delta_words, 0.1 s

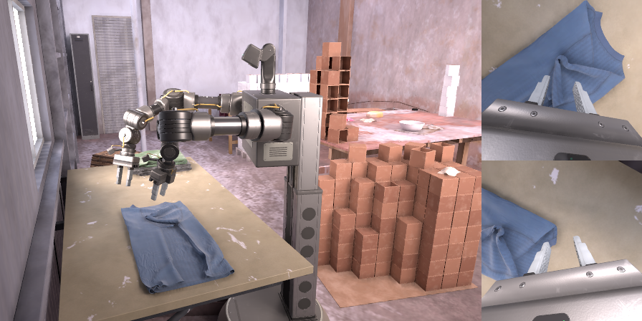R -519 546 1573, -14 95 -27, -89 0 46, 45. L -330 541 1408, -30 95 13, 42 1 91, 46. Base. Camera 1467, 0 27 96, 100 0 0

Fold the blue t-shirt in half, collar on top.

R right 5 down 2 near 9 cw 3 L right 10 down 3 away 37 ccw 4 B500500500
